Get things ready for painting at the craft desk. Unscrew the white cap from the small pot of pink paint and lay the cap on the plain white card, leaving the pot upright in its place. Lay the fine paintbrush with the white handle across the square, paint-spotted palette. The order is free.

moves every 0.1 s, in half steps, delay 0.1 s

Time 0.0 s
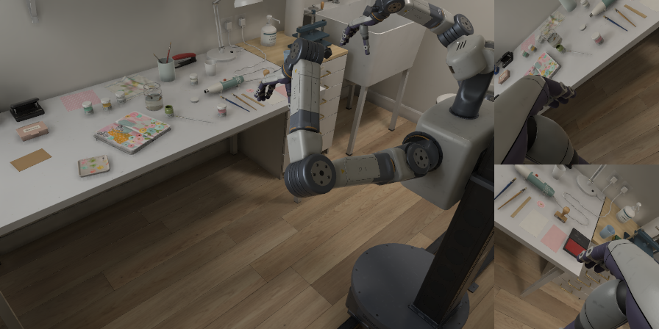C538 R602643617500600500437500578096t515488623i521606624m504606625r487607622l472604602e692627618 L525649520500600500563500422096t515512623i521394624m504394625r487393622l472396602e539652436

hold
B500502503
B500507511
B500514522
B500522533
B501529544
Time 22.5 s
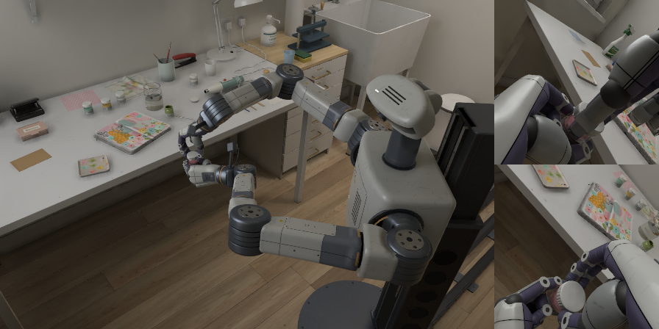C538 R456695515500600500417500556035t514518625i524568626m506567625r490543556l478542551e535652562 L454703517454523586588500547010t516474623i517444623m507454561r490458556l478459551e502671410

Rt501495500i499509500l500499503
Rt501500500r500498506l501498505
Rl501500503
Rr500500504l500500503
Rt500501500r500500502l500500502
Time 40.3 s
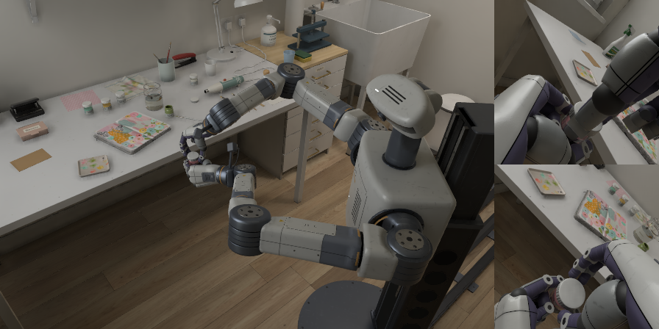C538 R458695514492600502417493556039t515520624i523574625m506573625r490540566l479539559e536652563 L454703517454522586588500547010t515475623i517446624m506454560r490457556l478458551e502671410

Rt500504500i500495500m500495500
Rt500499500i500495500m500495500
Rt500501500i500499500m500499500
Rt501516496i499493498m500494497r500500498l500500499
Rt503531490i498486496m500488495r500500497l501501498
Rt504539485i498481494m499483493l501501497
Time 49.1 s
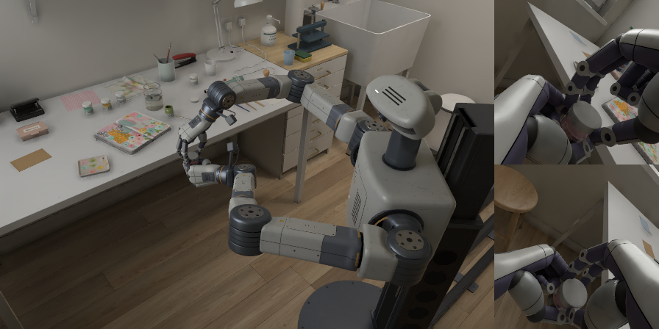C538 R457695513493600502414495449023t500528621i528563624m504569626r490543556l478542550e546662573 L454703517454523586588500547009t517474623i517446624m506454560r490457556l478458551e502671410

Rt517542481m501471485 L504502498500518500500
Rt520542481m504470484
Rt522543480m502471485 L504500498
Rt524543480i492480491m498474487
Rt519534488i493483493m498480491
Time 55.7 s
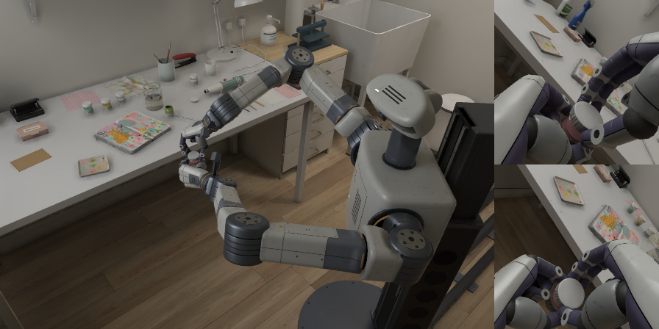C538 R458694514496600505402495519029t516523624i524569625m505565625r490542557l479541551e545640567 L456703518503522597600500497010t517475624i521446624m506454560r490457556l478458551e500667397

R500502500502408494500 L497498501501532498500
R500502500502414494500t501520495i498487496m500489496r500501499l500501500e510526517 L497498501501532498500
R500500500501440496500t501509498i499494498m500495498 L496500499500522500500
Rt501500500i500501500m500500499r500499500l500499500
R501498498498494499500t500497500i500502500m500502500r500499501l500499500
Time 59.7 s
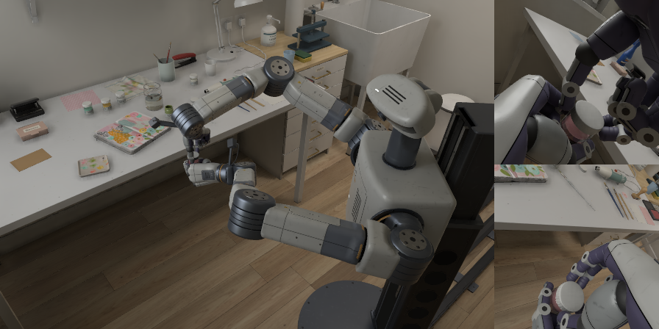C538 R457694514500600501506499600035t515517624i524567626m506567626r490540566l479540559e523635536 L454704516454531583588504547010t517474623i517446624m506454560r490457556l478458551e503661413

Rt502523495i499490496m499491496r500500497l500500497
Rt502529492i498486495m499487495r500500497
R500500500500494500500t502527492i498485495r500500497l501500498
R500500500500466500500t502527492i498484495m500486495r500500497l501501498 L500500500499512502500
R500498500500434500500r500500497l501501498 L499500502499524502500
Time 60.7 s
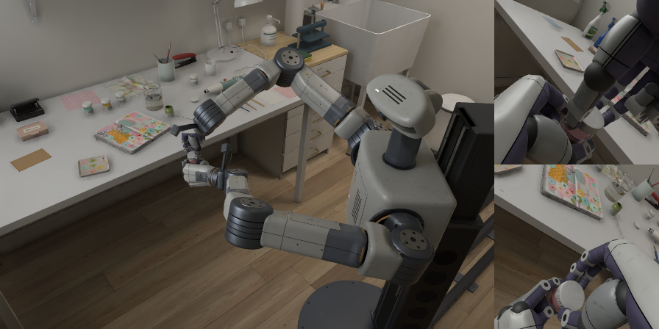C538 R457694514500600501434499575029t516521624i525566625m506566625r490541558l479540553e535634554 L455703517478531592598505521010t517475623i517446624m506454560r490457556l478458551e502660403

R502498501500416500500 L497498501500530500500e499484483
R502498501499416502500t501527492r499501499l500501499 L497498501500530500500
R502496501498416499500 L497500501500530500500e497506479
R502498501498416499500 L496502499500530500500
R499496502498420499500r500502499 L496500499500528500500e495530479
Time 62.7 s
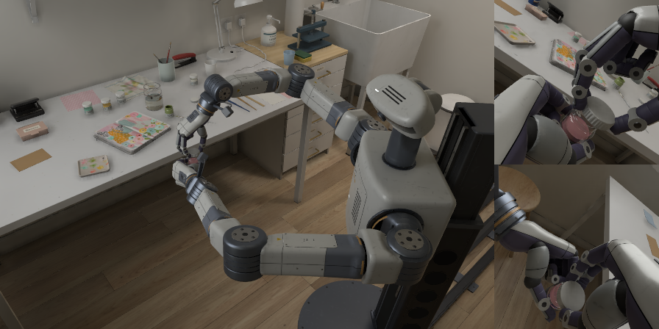C538 R457690514499600499412499452029t514521624i525566625m506566625r490543556l478542551e545657572 L456703517524532592596505473010t517475623i517446624m506454560r490457556l478458551e500671394

R543470579500526500500
R550480594500532500500
R552494595501532498500
R550498594501530498500
R552500595500530500500
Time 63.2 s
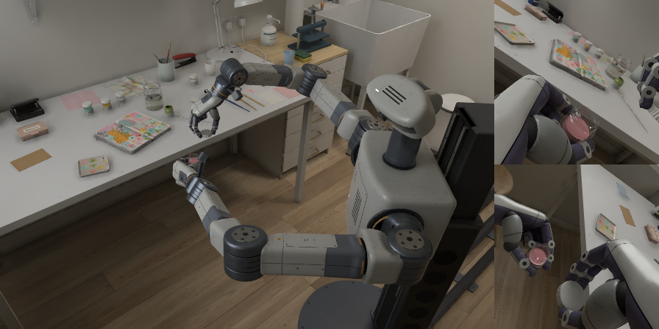C538 R468684534499600500404499473029t515521624i525566625m506566625r490543556l478542551e559659580 L457703517524532592596505473010t517475623i517446624m506454560r490457556l478458551e500672394

R552502595500530500500
R552504595500530500500
R551508597501530498500
R549510596501532498500
R549508596500532500500
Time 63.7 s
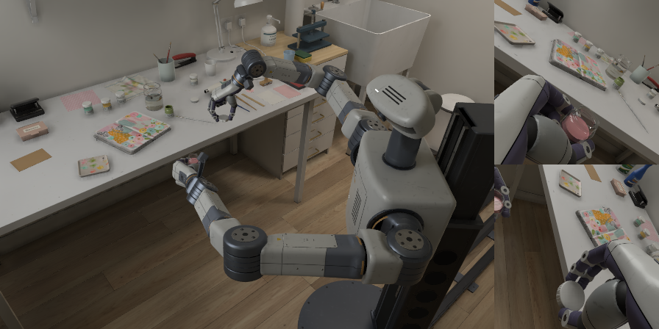C538 R481684559499600500400499500029t515521624i525566625m506566625r490543556l478542551e579664587 L457703517524532592596505473010t517475623i517446624m506454560r490457556l478458551e500672394

R550508594500530500500
R551510597500530500500
R549512596501530498500
R547514594501530498500
R549514593500530500500
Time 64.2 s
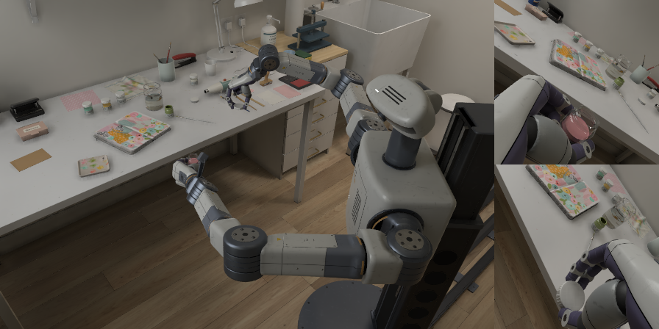C538 R494687585499600500404499529029t515521624i525566625m506566625r490543556l478542551e595668588 L457703517524532592596505473010t517475623i517446624m506454560r490457556l478458551e500672394

R549514596500532500500
R549516596500532500500
R549518596501530498500
R547518594501530498500
R546520596502530501500
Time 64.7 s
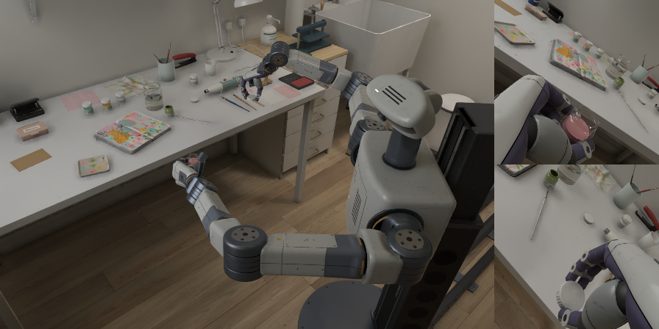C538 R507691610500600500416500554029t515521624i525566625m506566625r490543556l478542551e605670587 L457703517524532592596505473010t517475623i517446624m506454560r490457556l478458551e500671394

R545522595502530501500
R547524594501532498500
R545528595500532500500
R543530594502530501500
R541534593503530499500
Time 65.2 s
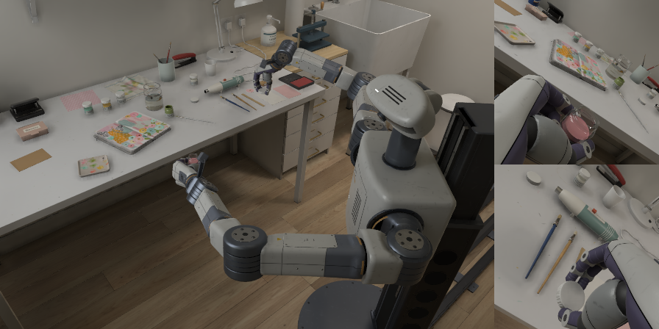C538 R520698639499600500437500578029t515521624i525566625m506566625r490543556l478542551e609670587 L456703517524532592596505473010t517475623i517446624m506454560r490457556l478458551e500671394

R540540592501530498500
R533548587500532500500
R525560582502532501500
R515560563502526501500
R506546531
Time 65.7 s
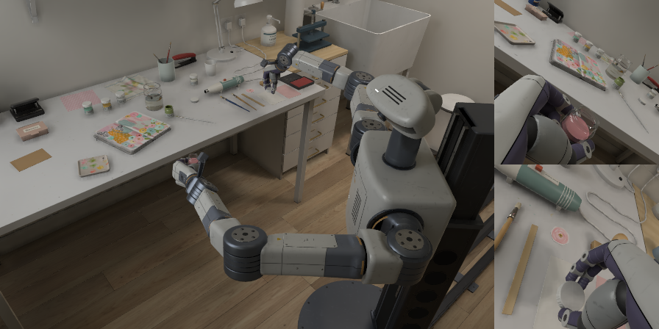C538 R528709660500600500459500591029t515521624i525566625m506566625r490543556l478542551e604669587 L457703517524532592596505473010t517475623i517446624m506454560r490457556l478458551e500671394

R500532507
R498524499
R498520499
R498512499
R500510500
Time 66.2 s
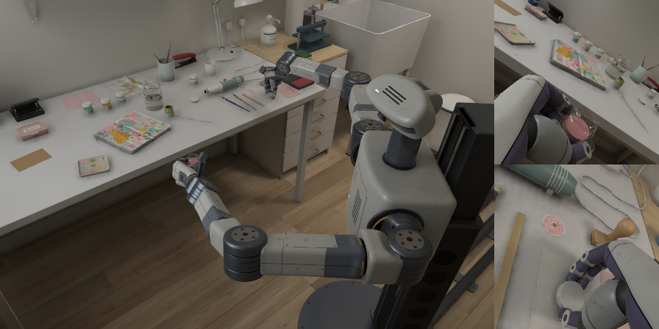C538 R529717664499600500464499593029t515521624i525566625m506566625r490543556l478542551e602669588 L457703517524532592596505473010t517475623i517446624m506454560r490457556l478458551e500671394

R500510500501500498500
hold
Ri496484495m500487495
R500508500
R500504500
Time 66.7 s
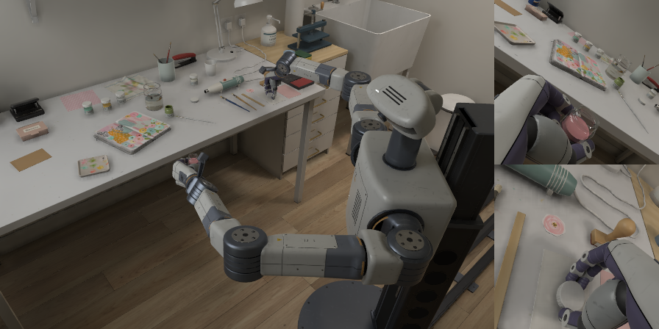C538 R529717664499600500464499593029t515522624i524566625m506566625r490543556l478542551e602669588 L457703517524532592596505473010t517475623i517446624m506454560r490457556l478458551e500672394

R499500502t502516497i499491498m500493498
R498500499500500500500t500502500i501499500m500499500
R498500499t499498500i501502500m500502500
Rt500497500i500504500m500504500
Rt500493500i500510500m500510500r500499502l500499501
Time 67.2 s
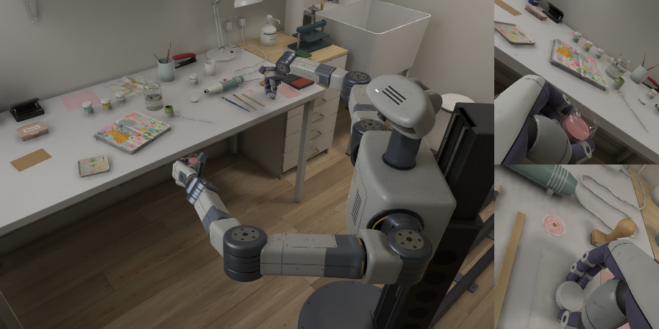C538 R529717664500600500464500593034t515519624i524568625m506568626r490543556l478542551e602669588 L457703517524532592596505473010t517475623i517446624m506454560r490457556l478458551e500671394

Ri500509500m500511500r500498504l500498504
Rr500497505l501497504
Rt500499500r500499506l501499505
R500486500t500501500
R500454500m500499500r500501503l500500503
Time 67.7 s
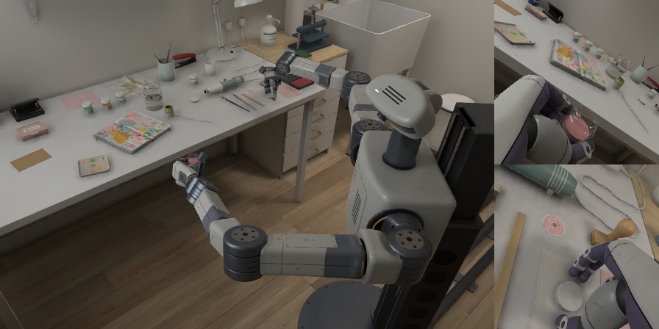C538 R529717664500600500464500593050t515513625i524578626m506579625r490541562l479539556e602669588 L456703517524532592596505473010t517475623i517446624m506454560r490457556l478458551e500671394

R500442500t500503500r500500502
R501464498m500498500r500500502l500500502
hold
Rr500499501l501500501
hold
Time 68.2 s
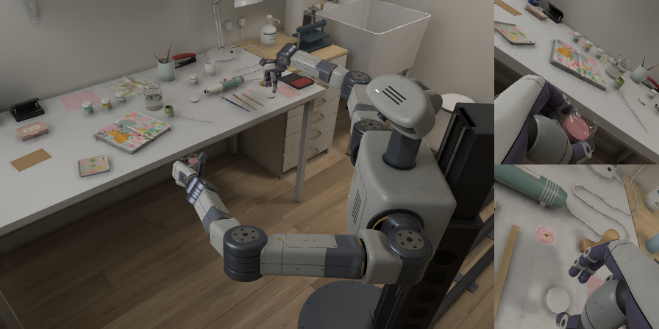C538 R529709664500600500464499593047t515516625i524578626m506577625r490541565l478539559e602669588 L456703517524532592596505473010t517475623i517446624m506454560r490457556l478458551e500671394

R493486488t500498500i499502500m500502500 L502498501500498500500
R479462459500502500500 L502498501500492500500
R466448432500504500500i500501500 L502500501500486500500
R460452416500506500500 L499500497500484500500
R456464411500506500500 L499500497500484500500
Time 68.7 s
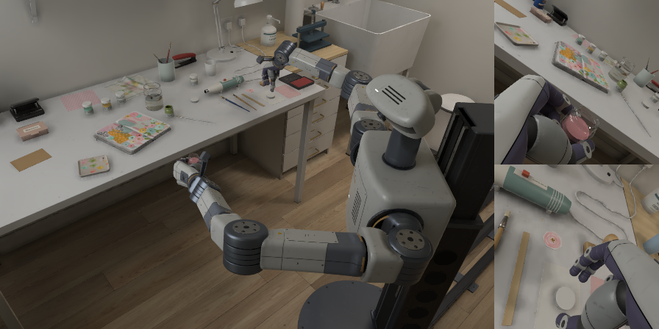C538 R524701654499600501466499594050t515514625i524579626m506579625r490540566l479539560e603669588 L457703518518532593598505479010t517475623i517446624m506454560r490457556l478458551e500664396

R453472408498506499500 L500500500500484500500
R453476406498504499500 L500500500500484500500
R453480406498504499500 L498500499500484500500
R454482404500504500500 L500500500500484500500
R453482406500506500500 L500500500500484500500
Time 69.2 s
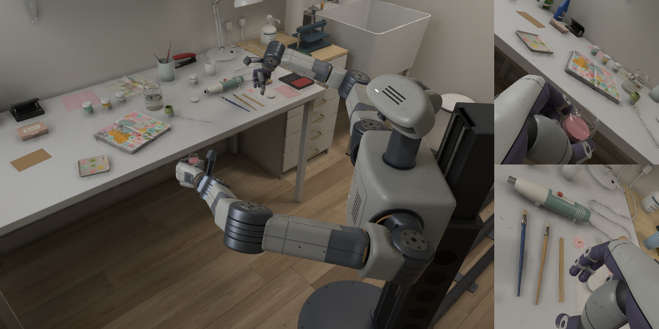C538 R512694629500600501471499596050t515514625i524579626m506579625r490540566l479539560e598668588 L456703517504531595600505494010t517475623i517446624m506454560r490457556l478458551e502655401

R453482406 L503500499500484500500e505484518
R451484404498504499500 L498498499500484500500e504490512
R453484406498506499500 L500500500500484500500e504494512
R452486403e436494495 L500502500500484500500e503500514
R453488406498504499500 L500502500500484500500e502502511
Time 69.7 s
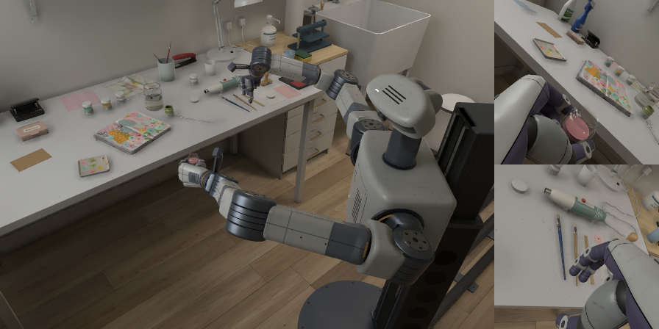C538 R500690603500600501476499597050t515514625i524579626m506579625r490540566l479539560e583668588 L455703517490531594600505509010t517475623i517446624m506454560r490457556l478458551e503653405

R453488406500506500500 L501500498500484500500e502500511
R452490403500506500500 L503498499500484500500e501506510
R452490403498504499500 L502498501500484500500
R452490403498504499500e427466475 L500502500498484499500e501510510
R453492406500504500500e435442471 L500500500500484500500
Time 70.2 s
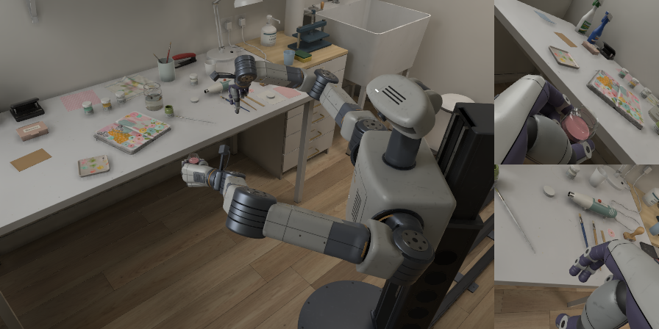C538 R489687580500600501479499598050t515514625i524579626m506579625r490540566l479539560e567666584 L455703517478531592597505522010t517475623i517446624m506454560r490457556l478458551e503654407

R455490405500506500500e437434465 L501500498500484500500e499516509
R454492404e432440457 L500498500500484500500
R451494404500504500500e430450450 L500500500500484500500e499518512
R453494406500506500500e429456445 L500500500500484500500e501522513
R454496404498506499500e433456438 L499500497500484500500
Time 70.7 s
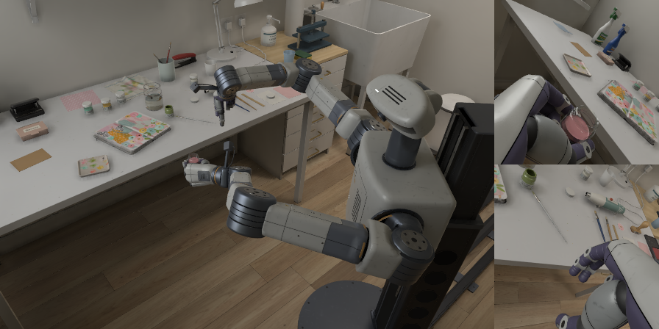C538 R475685552500600501484499599050t515514625i524579626m506579625r490540566l479539560e546649570 L455703516463532587593505537010t517475623i517446624m506454560r490457556l478458551e503659411

R453498401497504501500e437448429 L501500498500484500500e501514517
R453500401499504502500e441440419 L502500501500486500500
R452500403500504500500e446438411
R453508406500504500500e450446406
R454518407499506502500e453462406
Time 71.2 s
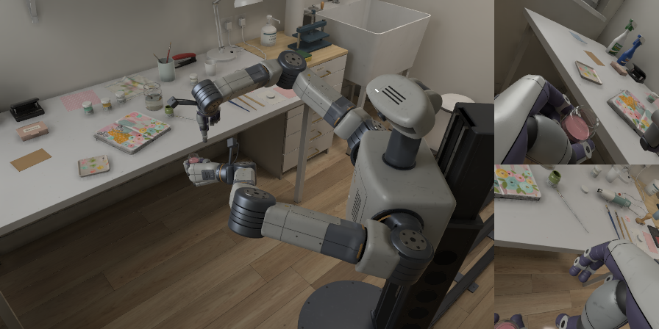C538 R464685529500600501489499599050t515514625i524579626m506579625r490540566l479539560e533637554 L454703516454532583588505547010t517475623i517446624m506454560r490457556l478458551e504660414

R464520428e463480422
R481512463e482492459
R497502493500500500500
hold
hold
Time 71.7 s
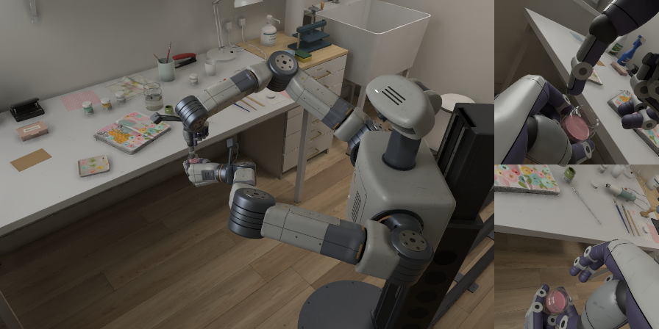C538 R457688514500600501492499600050t515514625i524579626m506579625r490540566l479539560e526631538 L454703516454532583588505547010t517475623i517446624m506454560r490457556l478458551e504660414

hold
R498514499
R498528499498498499500
R497536501
R497532501499498502500
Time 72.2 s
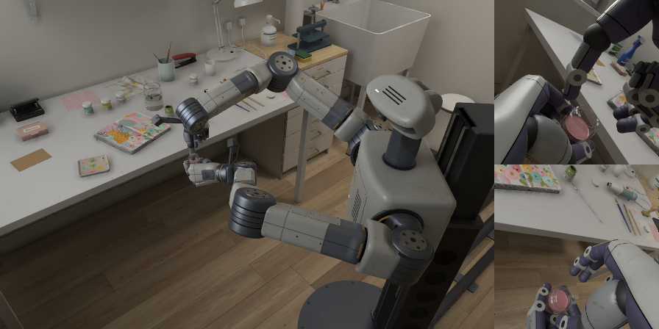C538 R457691514500600500491500600050t515514625i524579626m506579625r490540566l479539560e525634538 L454704516454532583588505547010t517475623i517446624m506454560r490457556l478458551e504660414

R498520499
R500506500500498500500
hold
Rt500505500i500495500m500495500
hold
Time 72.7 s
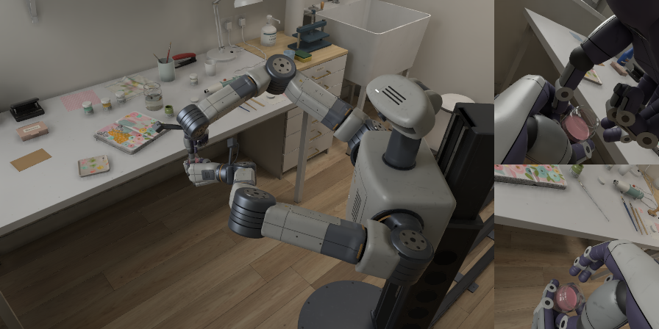C538 R457695514500600500489500599050t515514625i524579626m506579625r490540566l479539560e524635539 L454703516454532583588505547010t517475623i517446624m506454560r490457556l478458551e504660414

Rt500505500i500495500m500495500
Rt500504500i500494500m500495500
Rt500504500i500494500m500495500
Rt500504500i500494500m500495500
Rt500505500i500494500m500495500
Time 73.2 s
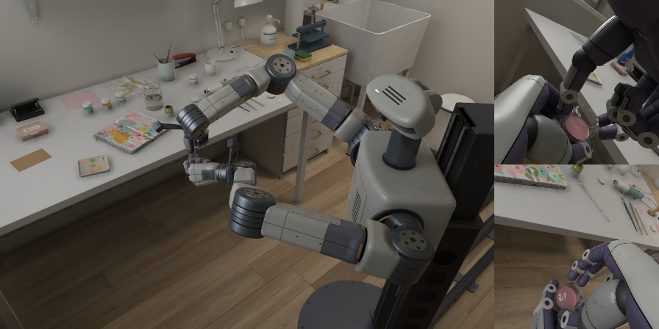C538 R457695514500600500489500599033t515522625i524569626m506570625r490540566l479539560e525635539 L454704516454532583588505547010t517475623i517446624m506454560r490457556l478458551e504660414

Rt500505500i500494500m500495500
Rt499505500i500494500m500495500
Rt500501500i500498500m500499500
Rt500510497i499496498m500496498r500500499l500500499
Rt501519494i498492497m499492496r500500497l500500497
Rt502525492i498489496m499489495
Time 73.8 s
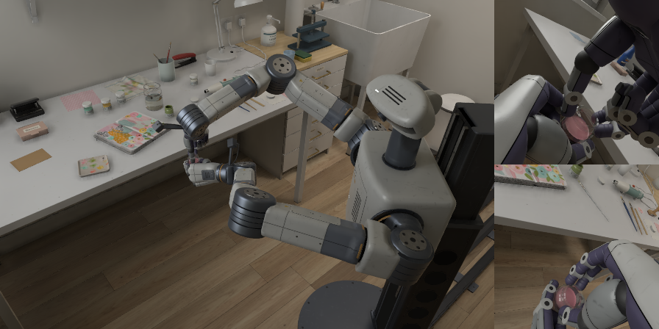C538 R457695514500600500489500599024t515525624i524564625m506566625r490540565l479539559e525635539 L454704516454532583588505547010t517475623i517446624m506454560r490457556l478458551e504660414

Rt502523493r500500497l501500497
Ri498489496m500488495r500500497
Rr500500497l501501498
Rr500500497l500500498
Lt499478493i501513495m500500502
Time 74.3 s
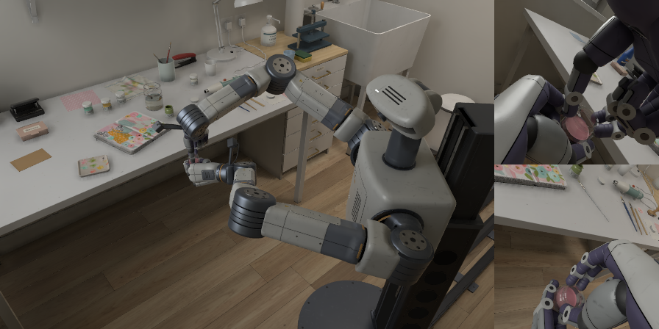C538 R457695514500600500489500599023t516526624i523563625m506566625r490540560l479540555e525635539 L454704516454532583588505547010t517475623i517446624m506454560r490457556l478458551e504660414

Ri499489497r500501497l500500498 L501498498t499492498i500505498m500500501
L502498497t500501500i500499500
L502498494t500503500i501497500
R500500500r499501499l500501499 L502498494t500504500i500496500
L503498495t500515500i500476500m500502505r500502504l500502504
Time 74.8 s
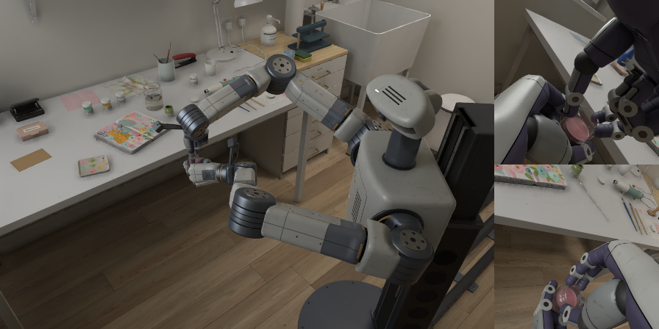C538 R457695514500600500489500599023t516526624i524563625m506565625r490541557l479540552e525635539 L455703515454532583588505547015t517479624i517443625m506454561r490457556l478458551e504660413

L503498495t499517500i499474500m500502508r500501503l500501503
Rt501523493r500502499l500501499 L503498495t499509500i499483500m500500508r500502507l501502505
L501498496t499497500i499496500m500500506l500500503
Lm500500505r500500504l500500503
Lm500501504r500500502l500500502
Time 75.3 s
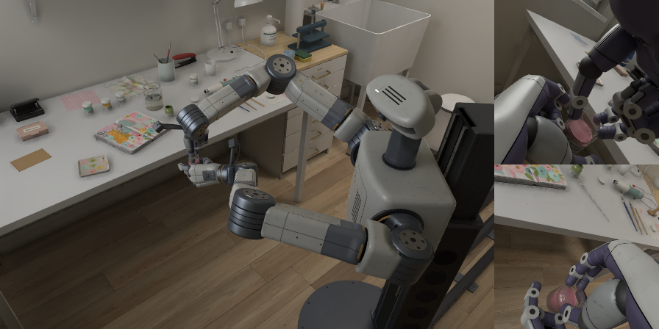C538 R457695514500600500489500599022t515527624i524562625m506565625r490543556l478542551e525635539 L455703514454532583588505547040t515492624i516419625m506455570r490460563l478460556e503659412

Lr500500502
L502498497m500500502l501500501
L511494481l501500501e495500479
R502496504 L519486465m500500501
R506484531500494500500 L525482456l500501501
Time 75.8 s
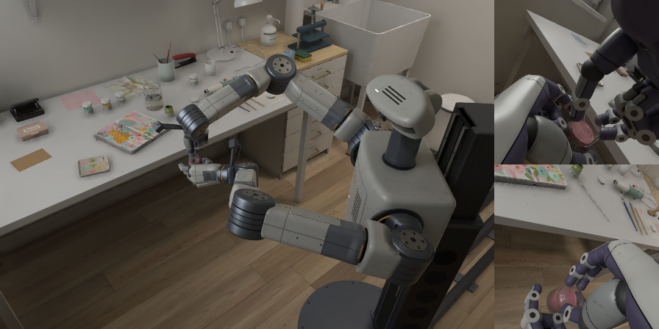C538 R457695514500600500489500599022t515527624i524562625m506566625r490543556l478542551e525634539 L457702512454532583588505547035t515487624i515419625m506456574r490460566l479460559e502658407

R510470560500488500500 L526482455e500460464
R516472580500486500500 L530482438e502450453
R516480588500486500500 L532478413e504450430
R515488585500486500500 L532482399
R515492585500484500500t503522493 L527488395
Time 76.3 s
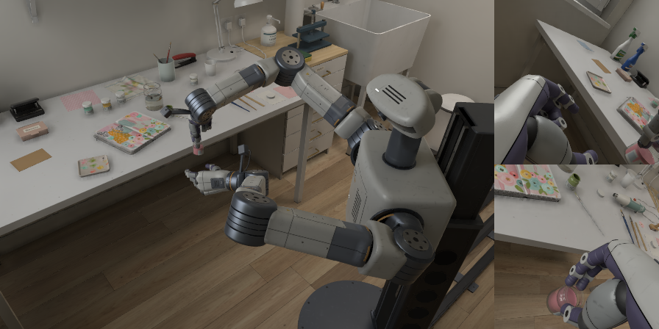C538 R460689532500600500479500598022t515527624i524562625m506566625r490543556l478542551e536633554 L464697494454532583588505547034t515487624i515419625m506456575r490460566l478461560e503647392

R517496589500484500500 L524490396e515464414
R516498590500486500500 L523492397e527442427
R516498590502486501500 L520494395e531448422
R516498588502486501500 L518494394
R514502587500486500500 L516496393
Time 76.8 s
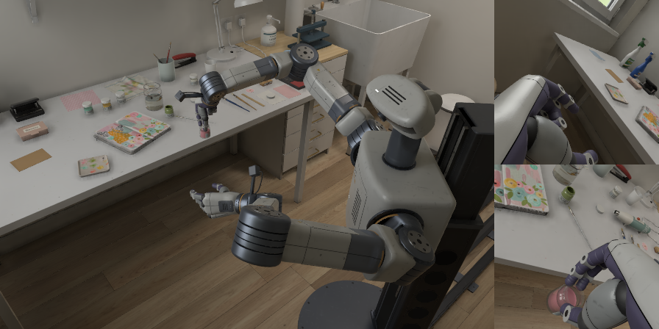C538 R464688553500600500467500594022t515527624i524562625m506566625r490543556l478542551e547636566 L471694469454532583588505547034t515487624i515420625m506456575r490460566l478461560e508638374

R516504588500484500500 L518498391
R516504588500484500500 L517498396
R517506589500486500500e546538536 L515498402e560520386
R516508588502486501500 L510498439e541522424
R516512588502486501500 L503500478e516510472
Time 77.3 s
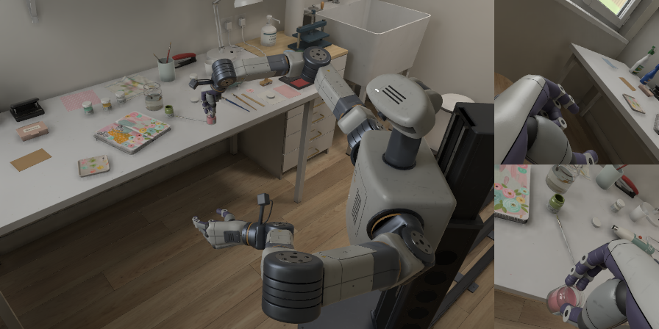C538 R468690579500600499453501588022t515527624i524562625m506566625r490543556l478542551e562646579 L476694439454532583588505547034t515487624i515419625m506456575r490460566l478461560e523639342

R515514589500486500500
R516516590500486500500
R515516585502484501500
R515520582502484501500
R514528584500486500500
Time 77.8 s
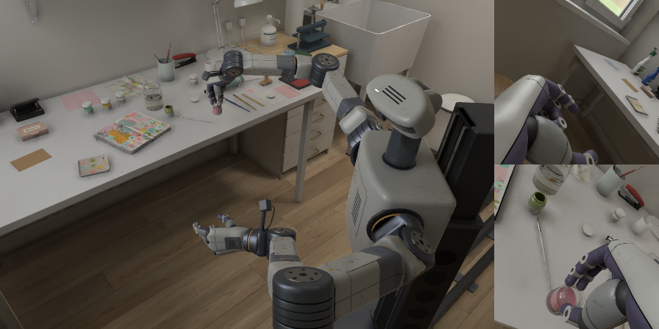C538 R471693600500600500442500581022t515527624i524562625m506566625r490543556l478542551e569651583 L476693438454532583588505547034t515487624i515420625m506456575r490460566l478461560e523639342

R514534584500486500500
R513544574500486500500
R510552560502486501500
R507546536
R503532514
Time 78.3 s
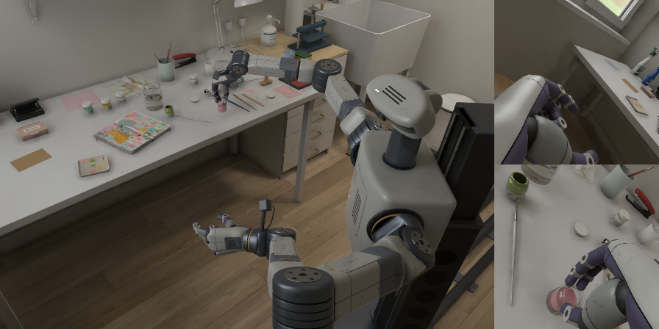C538 R475705621500600500431500572022t515527624i524562625m506566625r490543556l478542551e573658585 L476693438454532583588505547034t515487624i515420625m506456575r490460566l478461560e523639342

R500522500500500500500
R499520497
R498514499
hold
hold
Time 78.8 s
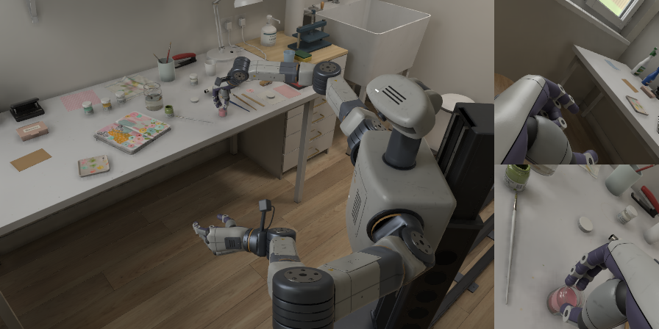C538 R475709622500600500431500572022t515527624i524562625m506566625r490543556l478542551e573659585 L476693438454532583588505547034t515487624i515420625m506456575r490460566l478461560e523639342

hold
hold
Rt502517496i498492498m500491497
Rt501506499i499497499m500497499
Rt500499500i500501500m500501500
Rt500497500i500503500m500503500
